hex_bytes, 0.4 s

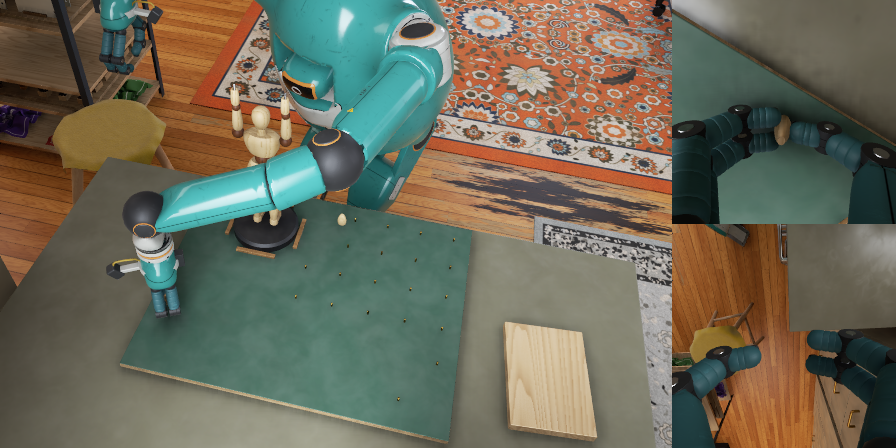R -358 734 1044, 0 100 -1, -21 -1 -98, 35, tips 0 -27 129, 12 26 131, -12 25 131. L -254 973 658, 0 100 0, -26 0 97, 6, tips 0 12 128, 12 -10 130, -12 -11 130. Base. Camera 990, 4 75 66, 100 -5 0

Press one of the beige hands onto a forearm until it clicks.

800800800800800800B858008008008008008008008008008008007C7800800800FFF800800800800800800800800800800800800
